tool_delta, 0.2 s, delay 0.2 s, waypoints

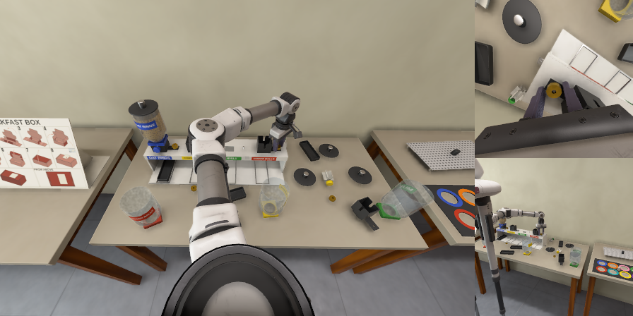R 188 585 588, 0 100 1, -73 1 -69, 35. Base. Head 1 49. Camera 736, 0 75 66, 100 0 0

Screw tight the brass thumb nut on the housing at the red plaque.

R500501500500501393500 B501500500 E504499
